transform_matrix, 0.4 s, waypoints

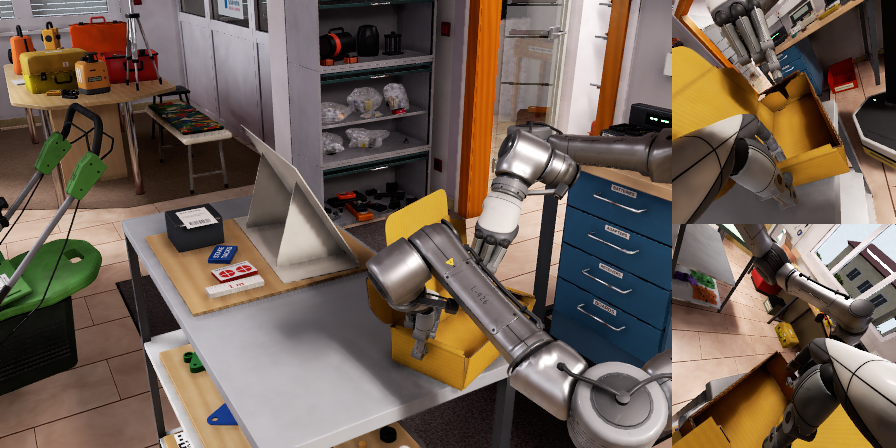R 536 -13 144, 21 -1 -98, 28 96 5, 66, tips 10 -5 134, 16 107 136, 7 47 80, -11 43 71. L 645 90 49, -1 -2 -100, 29 96 -2, 3, tips 17 -36 122, 19 -62 123, 7 -49 68, -12 -46 60. Base. Camera 664 1046 692, 13 -91 -39, -99 -13 -2
right matrix: -0.936 0.284 0.209 0.536 0.287 0.958 -0.014 -0.013 -0.204 0.047 -0.978 0.144; gripper: 0.066; thumb: 0.010 -0.005 0.134; index: 0.016 0.107 0.136; middle: 0.007 0.047 0.080; ring: -0.011 0.043 0.071
left matrix: -0.956 0.292 -0.008 0.645 0.292 0.956 -0.021 0.090 0.002 -0.023 -1.000 0.049; gripper: 0.003; thumb: 0.017 -0.036 0.122; index: 0.019 -0.062 0.123; middle: 0.007 -0.049 0.068; ring: -0.012 -0.046 0.060
base: 0.000 0.000 0.000

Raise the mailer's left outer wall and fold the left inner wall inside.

right matrix: -0.936 0.283 0.208 0.536 0.286 0.958 -0.014 -0.012 -0.203 0.047 -0.978 0.144; thumb: 0.009 -0.006 0.134; index: 0.016 0.108 0.136
left matrix: -0.876 0.483 -0.011 0.642 0.483 0.875 -0.014 0.092 0.003 -0.018 -1.000 0.051; thumb: 0.016 -0.036 0.122; index: 0.019 -0.061 0.123; middle: 0.007 -0.048 0.072; ring: -0.011 -0.045 0.063
